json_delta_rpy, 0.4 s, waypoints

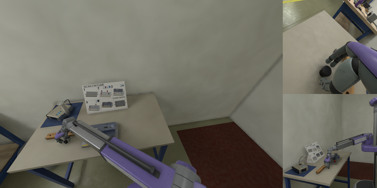R 587 627 28, 0 0 -100, 12 99 0, 38, tips 15 21 122, 24 74 123, 7 74 123, -9 31 79, -18 32 70. Base. Head -16 39. Camera 38 149 840, 74 -22 -63, -28 -96 0

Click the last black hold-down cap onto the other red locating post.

{"arm": {"position": {"x": -0.3, "y": 0.5, "z": -1.7}, "rotation": {"roll": 0.0, "pitch": -0.1, "yaw": 0.0}, "grip": 0.37, "thumb": {"thumb_x": 0.0, "thumb_y": 3.0, "thumb_z": 0.0}, "index": {"index_x": 0.0, "index_y": -2.5, "index_z": 0.0}, "middle": {"middle_x": 0.0, "middle_y": -2.5, "middle_z": 0.0}, "ring": {"ring_x": -0.3, "ring_y": -0.9, "ring_z": -0.8}, "little": {"little_x": 0.3, "little_y": 0.3, "little_z": 0.4}}, "base": {"forward": 0.0, "left": -0.2, "turn_left": 0.0}}
